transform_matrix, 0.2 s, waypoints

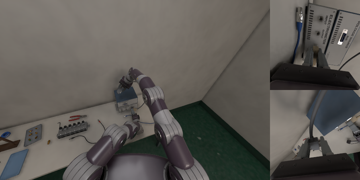R 627 133 334, 16 51 -84, -25 -81 -54, 36. L 593 44 53, 94 34 -1, 1 0 100, 17. Base. Camera 27 2 888, 73 1 -69, 2 -100 0
right matrix: 0.956 -0.250 0.156 0.627 -0.295 -0.807 0.512 0.133 -0.002 -0.535 -0.845 0.334; gripper: 0.036
left matrix: -0.335 0.014 0.942 0.593 0.942 -0.001 0.335 0.044 0.005 1.000 -0.013 0.053; gripper: 0.017
base: 0.000 0.000 0.000

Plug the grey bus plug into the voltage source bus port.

right matrix: 0.956 -0.246 0.157 0.627 -0.292 -0.809 0.510 0.133 0.002 -0.534 -0.845 0.335; gripper: 0.000
left matrix: -0.332 0.017 0.943 0.593 0.943 -0.006 0.332 0.044 0.011 1.000 -0.014 0.053; gripper: 0.000
